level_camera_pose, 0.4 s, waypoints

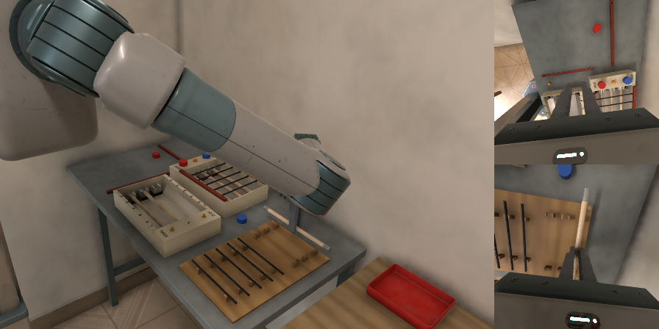R 177 670 933, 1 100 0, 76 -1 65, 11. L -328 505 1279, 1 100 0, 76 0 65, 25. Base. Camera 725, 2 45 89, 100 -5 0
R544668483501600500576499565011 L418626570501600500576500565025 B500500500

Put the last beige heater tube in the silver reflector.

R524655491500600499576500564009 L418626570500600500576500565025
